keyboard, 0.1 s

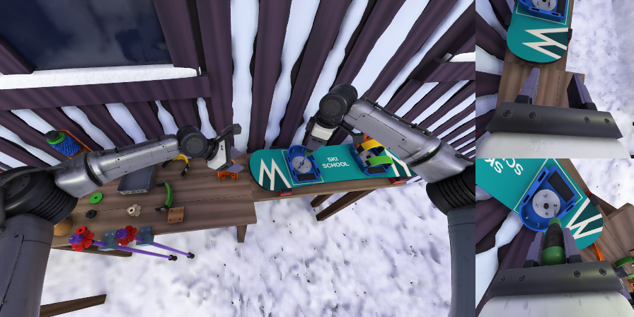R 275 442 378, 1 100 -1, -48 0 -88, 29. L -5 455 306, 70 71 8, 11 0 -99, 50. Base. Head -6 55. Camera 662, 0 82 57, 100 0 0

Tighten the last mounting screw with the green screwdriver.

R> e12 x28
